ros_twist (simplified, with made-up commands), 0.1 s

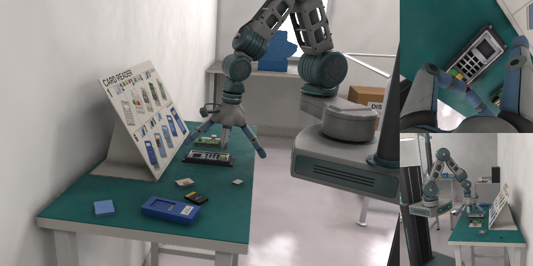R 387 112 27, 8 2 -100, 38 -92 1, 6, tips 0 -12 127, 118 0 143, 0 13 127, -119 0 142. Base. Camera -94 1029 429, 50 -81 -32, -84 -54 3

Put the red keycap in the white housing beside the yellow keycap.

twist: {linear: {x: -0.002, y: 0.003, z: -0.011}, angular: {x: 0.03, y: -0.05, z: 0.03}}
gripper: {position: 0.005}
thumb: {thumb_x: 0.000, thumb_y: 0.000, thumb_z: 0.000}
index: {index_x: 0.000, index_y: 0.000, index_z: 0.000}
middle: {middle_x: 0.000, middle_y: 0.000, middle_z: 0.000}
ring: {ring_x: 0.000, ring_y: 0.000, ring_z: 0.000}
cmd_vel: {linear: {x: 0.000, y: 0.000}, angular: {z: 0.00}}
